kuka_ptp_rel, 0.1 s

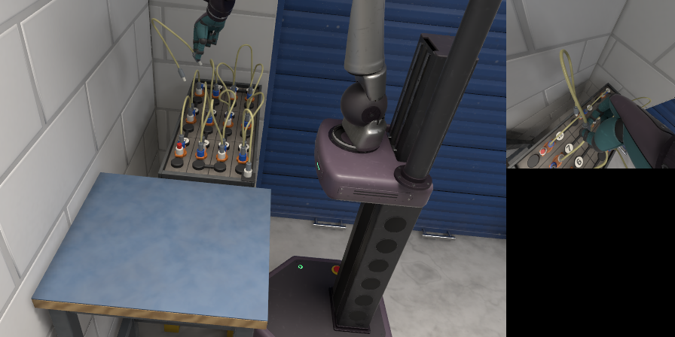R joints -11 14 -39 100 -1 42 50, 514 -197 292, 15 25 -96, 36 -91 -18, 2, tips 16 35 124, 16 59 125, 7 45 63, -10 43 56, -22 42 51. Torso joints 717. Base. Camera 344 962 792, -2 -79 -61, -100 -5 9

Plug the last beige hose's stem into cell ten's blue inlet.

PTP_REL {A1 4.43, A2 1.80, A3 1.68, A4 -2.00, A5 4.17, A6 -0.28, A7 -4.56}
GRIP(0.0)
